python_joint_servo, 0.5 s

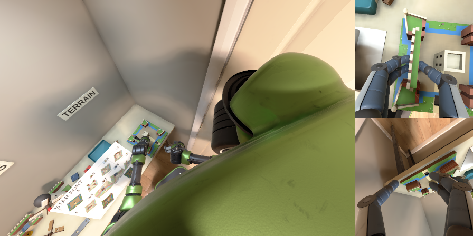R joints -39 -34 111 -40 -82 -24, 315 -164 918, 55 14 -82, 7 97 22, 63, tips 0 -41 146, 12 40 147, -12 40 147. L joints -35 -3 82 4 -32 132, 491 4 886, 45 21 -87, 36 -93 -3, 13, tips 0 16 145, 12 -15 146, -12 -15 146. Torso joints 820. Base. Camera 83 -42 1809, 38 -31 -87, -62 -78 0
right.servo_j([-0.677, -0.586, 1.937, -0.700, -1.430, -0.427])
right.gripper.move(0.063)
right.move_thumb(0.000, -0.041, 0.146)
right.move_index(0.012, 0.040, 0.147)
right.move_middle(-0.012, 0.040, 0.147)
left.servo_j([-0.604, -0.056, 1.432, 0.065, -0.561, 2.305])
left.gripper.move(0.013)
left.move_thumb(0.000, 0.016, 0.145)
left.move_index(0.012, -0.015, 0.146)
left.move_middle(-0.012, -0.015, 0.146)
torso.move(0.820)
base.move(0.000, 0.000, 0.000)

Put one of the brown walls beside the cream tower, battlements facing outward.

left.servo_j([-0.604, -0.043, 1.370, 0.071, -0.513, 2.298])
left.gripper.move(0.000)
left.move_thumb(0.000, 0.007, 0.142)
left.move_index(0.012, -0.007, 0.143)
left.move_middle(-0.012, -0.007, 0.143)
